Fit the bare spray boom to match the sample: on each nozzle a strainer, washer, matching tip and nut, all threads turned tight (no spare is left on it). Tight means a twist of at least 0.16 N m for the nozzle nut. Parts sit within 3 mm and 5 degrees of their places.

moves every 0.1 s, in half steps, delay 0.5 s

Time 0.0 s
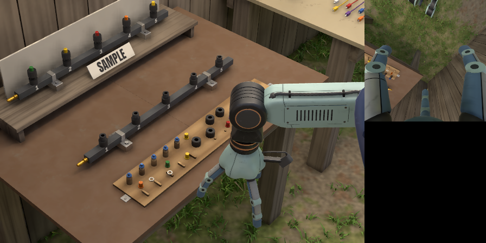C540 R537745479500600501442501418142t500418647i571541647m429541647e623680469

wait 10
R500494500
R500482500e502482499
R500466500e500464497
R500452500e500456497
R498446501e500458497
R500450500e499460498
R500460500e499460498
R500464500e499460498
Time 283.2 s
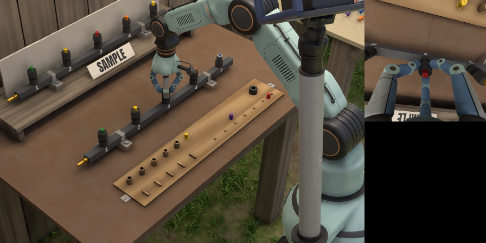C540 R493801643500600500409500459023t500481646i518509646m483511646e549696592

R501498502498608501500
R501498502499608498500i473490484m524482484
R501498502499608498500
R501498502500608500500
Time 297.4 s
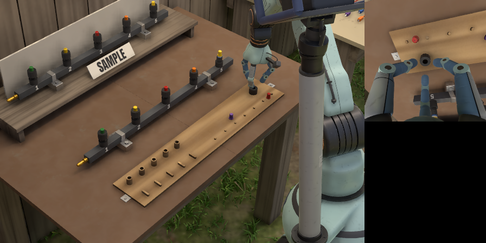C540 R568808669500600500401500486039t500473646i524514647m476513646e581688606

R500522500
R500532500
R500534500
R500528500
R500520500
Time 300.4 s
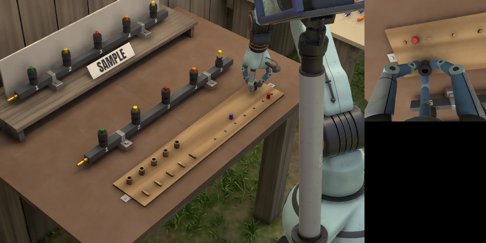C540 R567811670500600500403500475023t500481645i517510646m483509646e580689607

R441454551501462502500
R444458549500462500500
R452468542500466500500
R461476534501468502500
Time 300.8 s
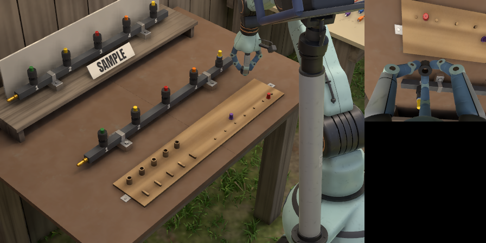C540 R558800678500600500412500452023t500481645i517510646m483509646e577691607

R471486525501476502500
R482498516500488500500
R491506508
hold
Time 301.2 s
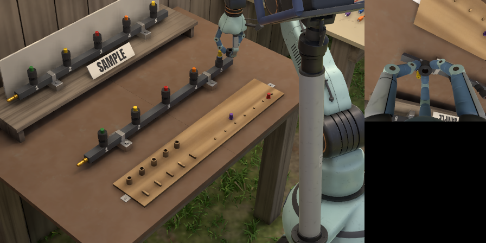C540 R545789690501600500432500427023t500481645i517510646m483509646e572700614

R501502502
R500502500501500502500
R500502500i476486485
hold
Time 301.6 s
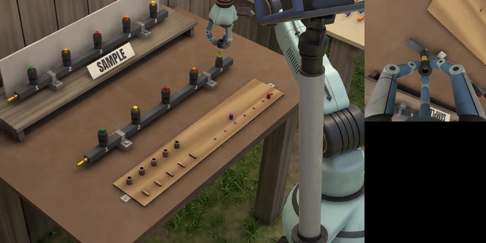C540 R539787695501600500443500418023t500481645i517510646m483509646e570706617

hold
hold
R500510500
R502522499
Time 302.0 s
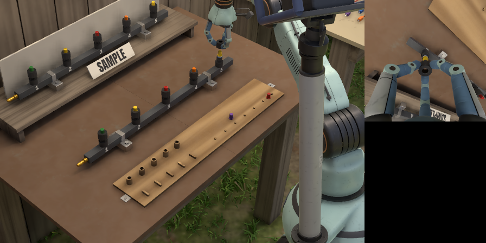C540 R539788695500600500443500418023t500481645i517510646m483509646e570706616

R502534499
R500538500
R500534500
R500526500
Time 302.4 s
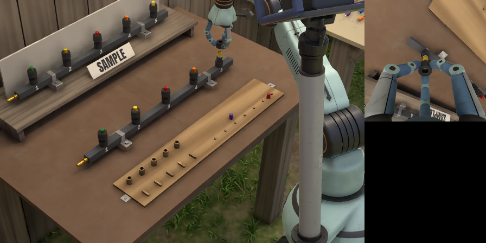C540 R539789695500600500443500418023t500481645i517509646m483509646e570706616

R500520500
R500514500
R500508500
hold
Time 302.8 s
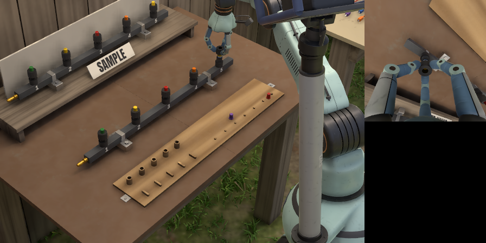C540 R539795695500600500443500418023t500481645i517509646m483509646e570708617

hold
R500502500500544500500
R502502499500588500500
R502502499498606501500
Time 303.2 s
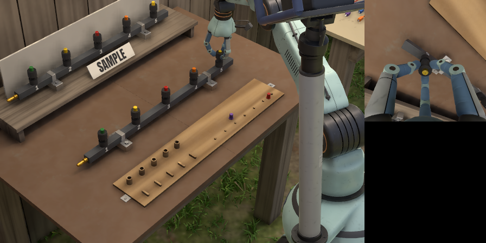C540 R539799695500600500443500418023t500481645i517509646m483509646e569709618

R502502499497606500500
R500502500497606500500
R500502500500608500500
R502502499500606500500
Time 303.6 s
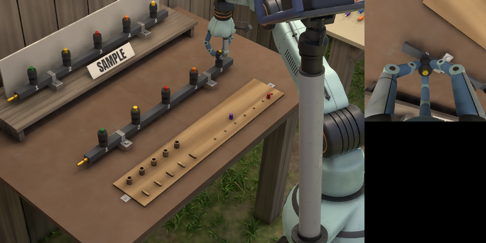C540 R539799695500600501420500440023t500481645i517509646m483510646e569709618

R500502500500606500500
R500502500498606501500
R499502498498606501500
R499502498499606498500
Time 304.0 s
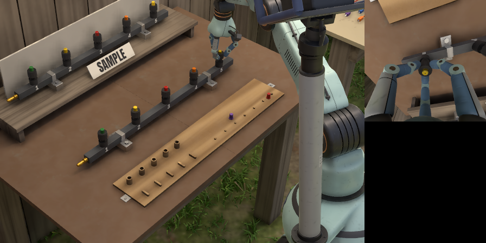C540 R539799695500600500400500504023t500481645i517509646m483510646e569710618

R500502500499606498500
R500502500500608500500
R500502500500606500500m523484484
R500502500498606501500
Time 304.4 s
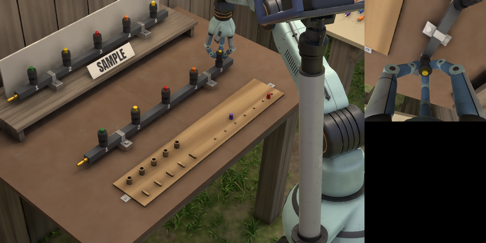C540 R539799695500600500440500580023t500481645i517509646m483510646e569709618

R500502500498604501500
R500502500500606500500
R498502501500606500500
R498502501500606500500
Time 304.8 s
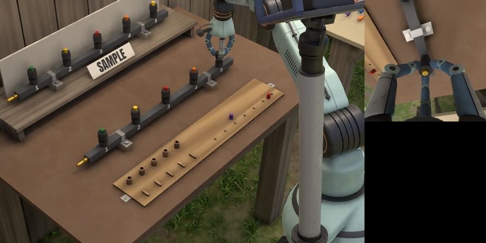C540 R539799695500600500516500599023t500481645i517509646m483510646e569710618

R500502500500608500500
R500502500500606500500
R501502502498604501500
R501502502498606501500
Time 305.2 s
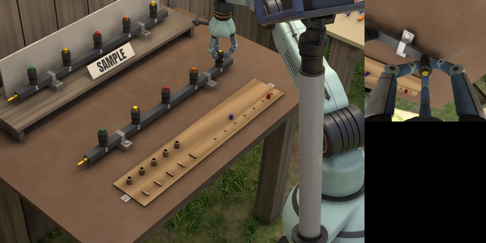C540 R539800695500600500580500559023t500481645i517509646m483509646e569710618

R501502502499606498500
R500502500499606498500
R500502500500600500500
R501502502500564500500
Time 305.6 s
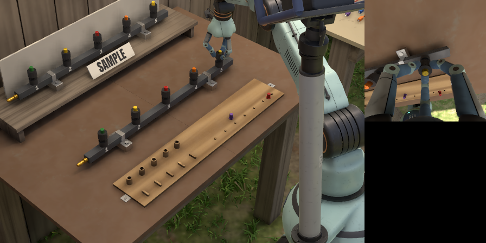C540 R539800695500600500599500484023t500481645i517509646m483509645e569710618

hold
hold
R501502502500500500500
hold
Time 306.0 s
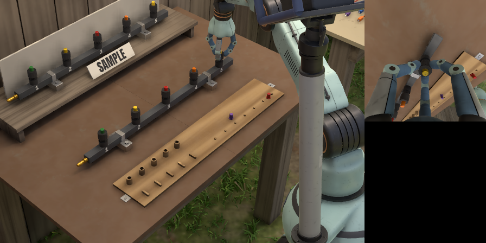C540 R539800695500600500560500420023t500481645i517509646m483509646e569710618

Rt500515493i482489490m519489489
R501502502500496500500t500505498i493496497m507496497
R501502502500494500500t500499500i501500500m499500500
R500502500500492500500t500497500i503501500m498501500
R500502500500484500500t500497500i503501500m498501500
R500502500500450500500i502501500
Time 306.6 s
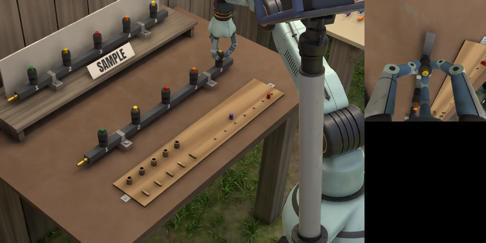C540 R539800695500600500551500414023t500481645i517509646m483509646e569710619

R500500500500414500500m499501500
R500498500500398500500
R500500500500396500500i502501500
R500500500500394500500t500499500m499501500
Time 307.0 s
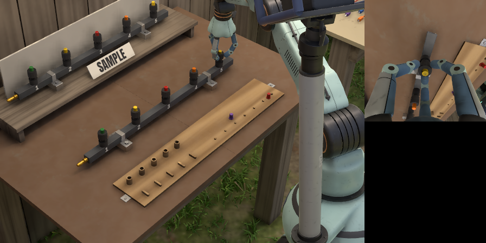C540 R539800695500600500555500417028t500478646i518511646m480510646e569710618

R499500498501396502500t500498500
R499500498501394502500t500498501
R500500500500396500500i501501501m499501501
R501500502500394500500
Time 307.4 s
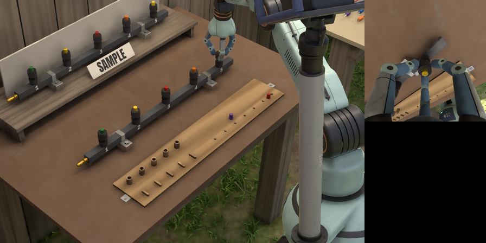C540 R539800695500600500597500474031t500477646i520511646m479511646e569710619

R500500500500394500500
R500500500500394500500
R500500500500396500500
R500500500500396500500
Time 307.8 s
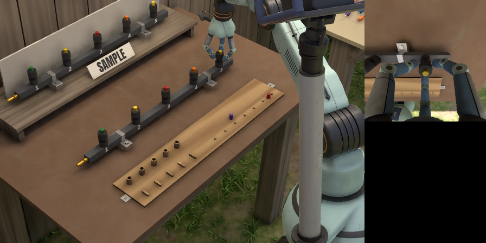C540 R539800695500600500587500549034t500475646i522512646m478512646e569710618

R500500500500394500500
R500500500501396502500
R500500500501394502500
R500500500500396500500
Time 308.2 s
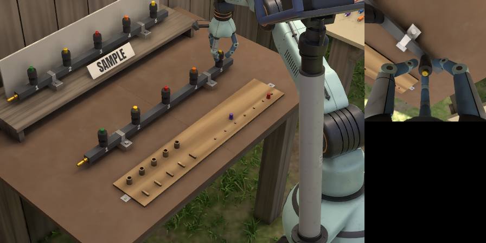C540 R539800695500600500527500596036t500474647i523513647m477513647e569710619

R500500500500394500500
R500500500500396500500
R500500500502396499500
R500500500502396499500
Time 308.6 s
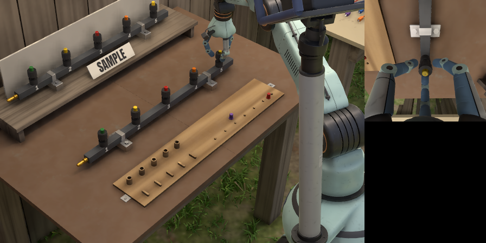C540 R539800695500600500460500591036t500474647i523513647m477513647e569710618

R500500500500394500500
R500500500500394500500
R500500500500394500500
R500500500500396500500
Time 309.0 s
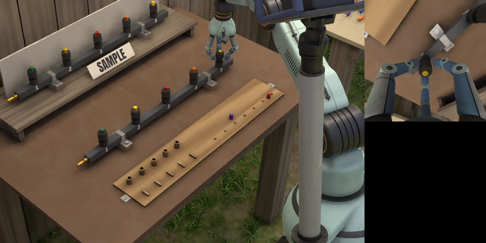C540 R539800695500600500404500527036t500474647i523513647m477513647e569710618

R500500500501396502500
R500500500501396502500
R500500500500394500500
R500500500500394500500
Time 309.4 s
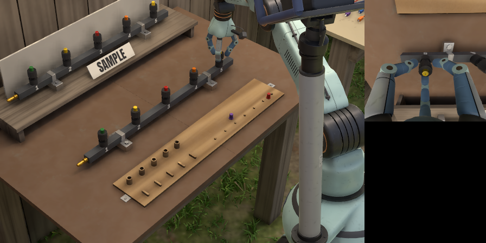C540 R539800695500600500413500451036t500474647i523513647m477513647e569710619

R500500500500402500500
R500500500500438500500
hold
hold
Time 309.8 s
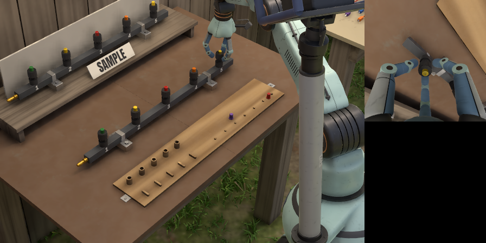C540 R539800695500600500473500404036t500474647i523513647m477513647e569710619

hold
R500500500501502502500t500505500i495497500m505497500
R500500500501504502500
R500500500500506500500t500505500i495497500m505497500
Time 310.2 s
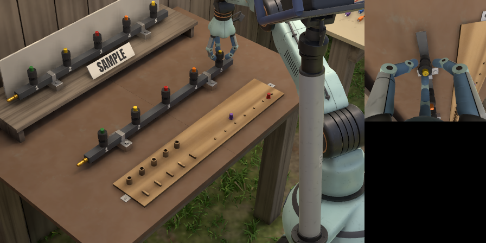C540 R539800695500600499520499402036t500474647i523513647m477513647e569710619

R500500500500508500500t500501500i495497500m506497500
R500500500500508500500t500505498i494496497m507497497
R500500500500516500500t500513494i484491491m516491491
R500500500500552500500t500521490i475486484m525486484
R500500500499590498500t500522489i473486482m526484482
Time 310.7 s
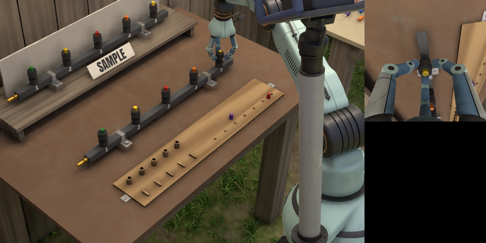C540 R539800695500600500518500402028t500478647i519511647m481511647e569710619

R500500500499608498500t500521489
R500498500500612500500
R500498500500610500500
R500498500500612500500m524483483
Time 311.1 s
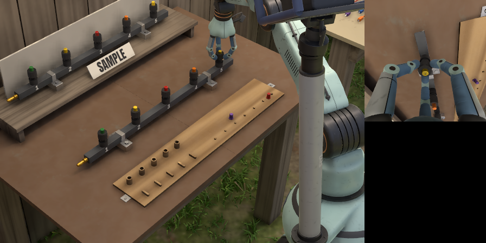C540 R539800695500600500505500400024t500480646i518509647m483510647e569710618

R500498500500612500500
R500498500500614500500
R500498500498612501500
R500498500498612501500
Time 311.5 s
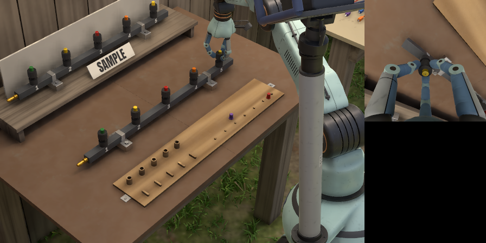C540 R539800695500600500432500427023t500481646i517509646m484510646e569710618

R500498500497612500500
R500498500499612498500
R500498500500612500500
R500498500500612500500
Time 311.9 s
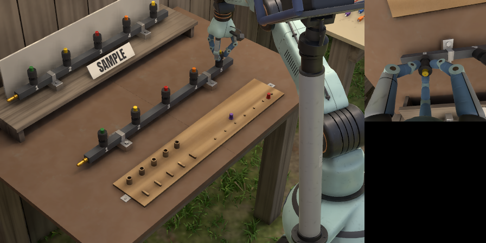C540 R539800695500600501400500501023t500481646i517509646m484510646e569710618

R500498500500612500500i473488483m524482483
R500498500500612500500
R500498500500614500500
R500498500500614500500
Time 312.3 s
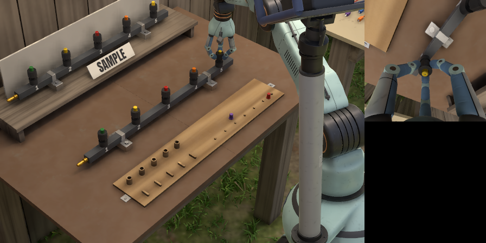C540 R539800695500600500433500575023t500481646i517509646m484510646e569710619

R500498500500614500500
R500498500500612500500
R500498500500612500500
R500498500500612500500
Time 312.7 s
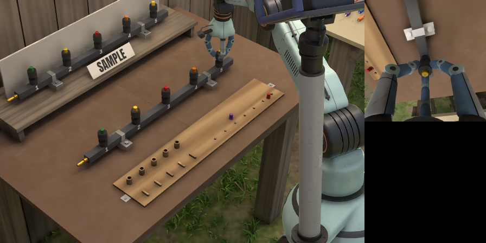C540 R539800695500600500510500599023t500481646i517510646m483510646e569710619

R500498500500610500500
R500498500500610500500
R500498500500612500500
R500498500500612500500
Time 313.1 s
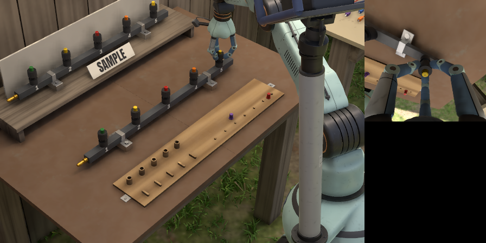C540 R539800695500600500581500558023t500481646i517510646m483510646e569710619

R500498500500612500500
R500498500500604500500
R500498500500566500500
R500498500500524500500
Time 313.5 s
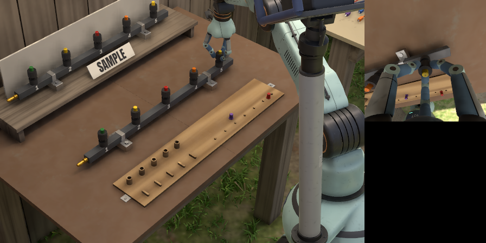C540 R539800695500600500598500480023t500481646i517510646m483510646e569710619

R500498500500504500500
hold
Rt500515493i479490488m519486488
R500498500500498500500t500505498i493496497m507495497
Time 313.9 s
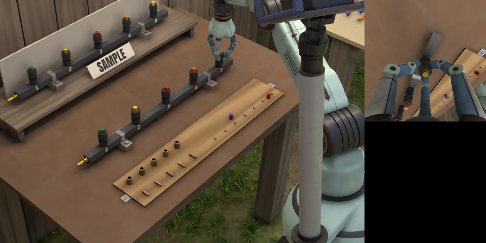C540 R539800695500600500561500421023t500481646i517510646m483510646e569710619

R500498500500494500500t500499500i501500500m499500500
R500498500500492500500t500497500i503502500m498501500
R500500500500484500500t500496500i504502500m496502500
R500500500500450500500
R500500500500416500500
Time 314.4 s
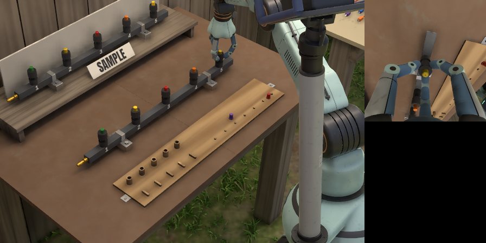C540 R539800695500600500552500414023t500481646i517510646m483510646e569710619

R502500499500400500500t500499500i501501500m498501500
R502502499500394500500t500499500i501501500
R500500500501396502500
R500500500501396502500t500499500
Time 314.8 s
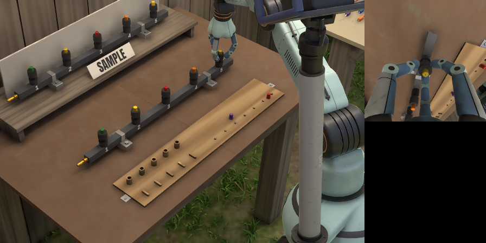C540 R539800695500600500562500421031t500477646i520512647m480511647e569710619

R500500500500396500500
R500500500500394500500
R500500500500394500500
R500500500500394500500
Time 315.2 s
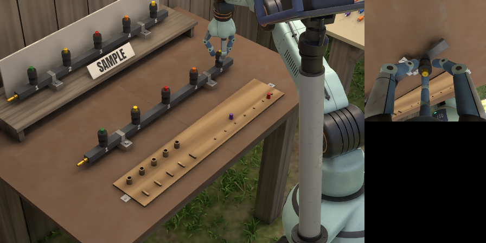C540 R539800695500600500599500484035t500475646i522513647m477513647e569710619

R500500500501396502500
R500500500501394502500
R500500500500396500500
R500500500500396500500
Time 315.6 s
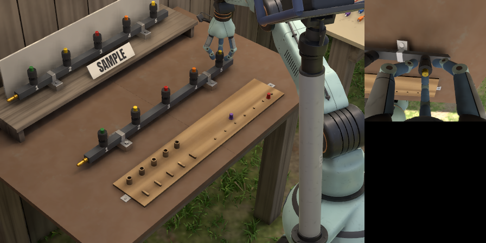C540 R539800695500600500587500550036t500474646i522513647m477513647e569710619

R500500500500396500500
R500500500500396500500
R500500500500396500500
R500500500501394502500
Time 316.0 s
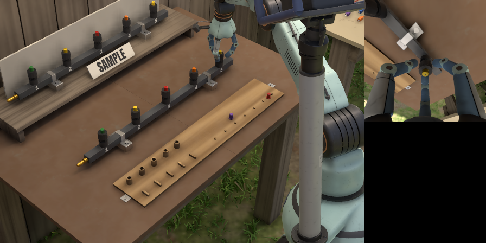C540 R539800695500600500516500599036t500474646i522513647m477513647e569710619

R500500500501394502500
R500500500502396499500
R500500500502396499500
R500500500500396500500
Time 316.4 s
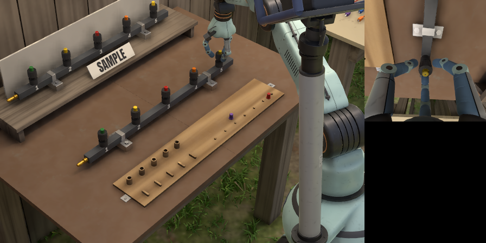C540 R539800695500600500443500582036t500474646i522513647m477513647e569710619

R500500500500396500500
R500500500500396500500
R500500500501396502500
R500500500501394502500
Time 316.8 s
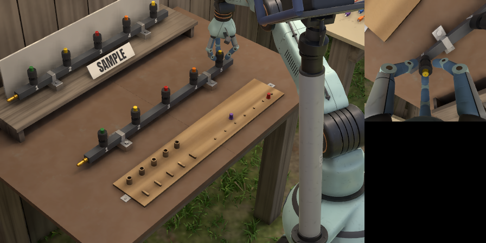C540 R539800695500600500401500517036t500474646i522513647m477513647e569710618

R500500500502396499500
R498500501502396499500
R500500500500396500500
R500500500500402500500
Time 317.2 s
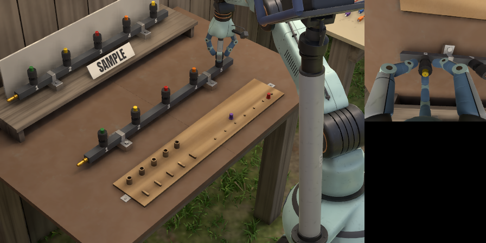C540 R539800695500600500418500442036t500474646i522513647m477513647e569710619

R500500500500438500500
R500500500500478500500
hold
hold
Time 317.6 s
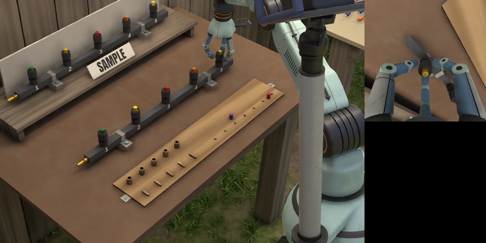C540 R539800695500600500482500402036t500474646i522513647m477513647e569710619

R500500500500502500500t500505500i495497500m505497500
R500500500500504500500
R500500500500506500500m505497500
R500500500500508500500t500505500i495497499m506497499
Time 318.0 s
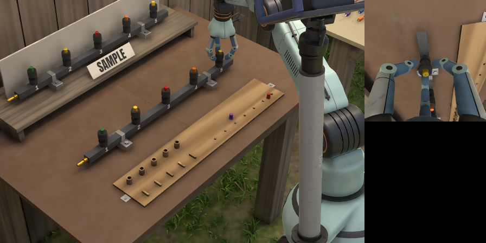C540 R539800695500600500519500402036t500474646i522513647m477513647e569710619

R500500500500508500500t500504498i494496497m507496497
R500500500500516500500t500512494i484491491m517490491
R500502500500552500500t500519489i475486484m525485483
R500500500500592500500t500521489i473486483m527484482
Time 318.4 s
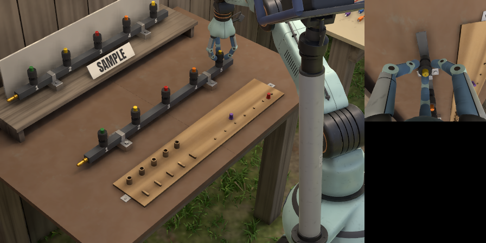C540 R539800695500600500517500402028t500478647i519511647m480511647e569710619

R500500500500608500500m525484483
R500498500500612500500t500519490
R500498500500612500500
R500498500500612500500
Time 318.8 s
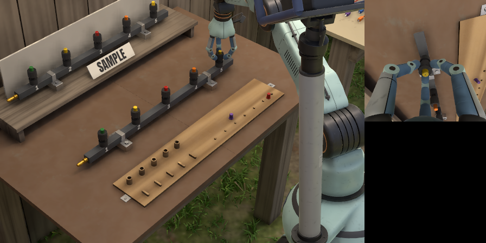C540 R539800695500600500505500400024t500480646i518509646m483510647e569710619

R500498500500612500500
R500498500498612501500
R500498500498612501500
R500498500500612500500i473488483m524483483
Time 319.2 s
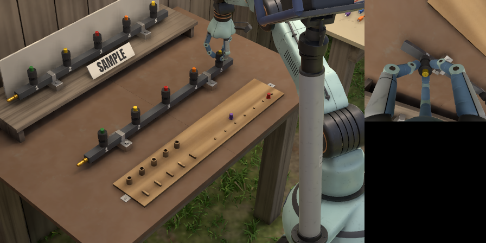C540 R539801695500600500425500434023t500480645i518509646m484511646e569710619

R500498500499610498500
R500498500500614500500
R500498500500614500500
R500498500498612501500
